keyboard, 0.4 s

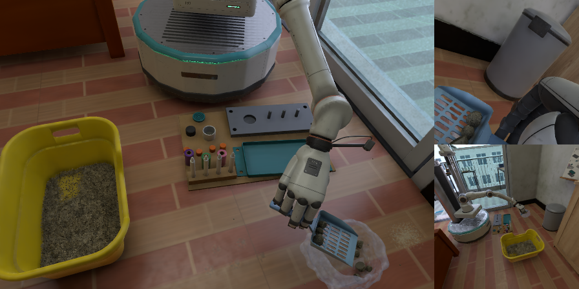R 252 729 341, -4 98 -21, -42 -20 -88, 16, tips 20 46 177, 31 83 180, 6 83 180, -15 59 157, -32 63 143. Base. Camera 895, 3 78 62, 100 -4 0

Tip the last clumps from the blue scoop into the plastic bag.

> a5 r13 s28 k2 q10 j8 x15
